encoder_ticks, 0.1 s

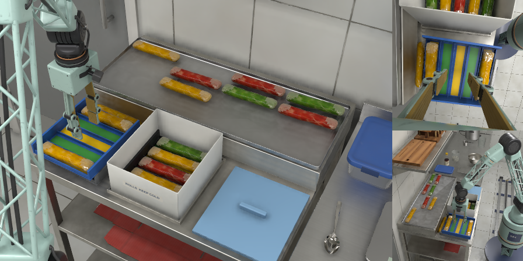R joints 62 21 122 0 38 -61, 303 -524 109, 0 0 -100, 3 100 0, 66. Torso joints 15. Base. Camera -560 349 1209, 35 -63 -69, -88 -48 0
2759,2285,3436,2049,2475,1353,66,15,0,0,2048

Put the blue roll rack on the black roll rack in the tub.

2759,2300,3447,2048,2449,1354,67,15,0,0,2048
